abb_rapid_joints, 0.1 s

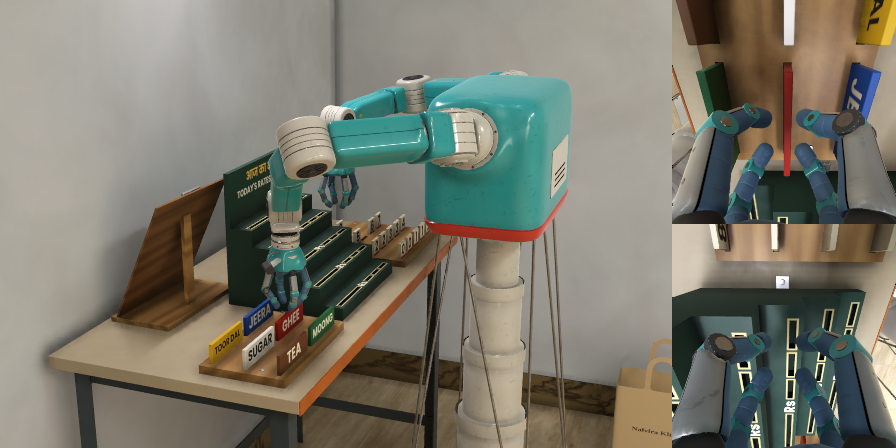R joints 76 42 -75 99 -96 85 116, 449 -132 964, 0 0 -100, -72 69 0, 33, tips 0 -23 123, 23 0 123, 0 24 123, -24 0 123. L joints 76 71 -105 114 -101 55 107, 378 331 869, 0 0 -100, 70 72 0, 33, tips 0 23 123, 23 0 123, 0 -23 123, -23 0 123. Torso joints 508. Base. Camera -454 2049 1618, 37 -88 -29, -92 -38 -1
T_ROB_R: MoveAbsJ [76.3,41.6,-74.7,98.6,-96.2,84.5,115.7], vmax, fine, tool0;
T_ROB_R: g_MoveTo 33.3;
T_ROB_R: Set_thumb [0.0,-23.1,123.4];
T_ROB_R: Set_index [23.1,0.0,123.3];
T_ROB_R: Set_middle [0.0,23.5,122.6];
T_ROB_R: Set_ring [-23.5,0.0,122.9];
T_ROB_L: MoveAbsJ [76.2,71.1,-104.7,114.3,-100.7,54.9,106.7], vmax, fine, tool0;
T_ROB_L: g_MoveTo 32.6;
T_ROB_L: Set_thumb [0.0,23.1,123.0];
T_ROB_L: Set_index [23.0,0.0,123.2];
T_ROB_L: Set_middle [0.0,-23.0,123.2];
T_ROB_L: Set_ring [-23.2,0.0,123.2];
Set_torso [508.3];
Set_base [0.0,0.0,0.0];

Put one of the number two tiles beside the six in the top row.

T_ROB_R: MoveAbsJ [71.4,47.4,-76.3,105.4,-99.6,81.5,116.3], vmax, fine, tool0;
T_ROB_R: g_MoveTo 33.7;
T_ROB_R: Set_thumb [0.0,-22.9,122.9];
T_ROB_R: Set_index [23.2,0.0,122.5];
T_ROB_R: Set_middle [0.0,24.1,122.6];
T_ROB_R: Set_ring [-23.6,0.0,122.9];
T_ROB_L: MoveAbsJ [76.2,71.1,-104.8,114.4,-100.7,54.9,106.8], vmax, fine, tool0;
T_ROB_L: g_MoveTo 33.0;
T_ROB_L: Set_thumb [0.0,23.3,123.1];
T_ROB_L: Set_index [23.5,0.0,122.6];
T_ROB_L: Set_middle [0.0,-23.5,122.6];
T_ROB_L: Set_ring [-22.8,0.0,122.7];
Set_base [0.1,0.0,0.0];
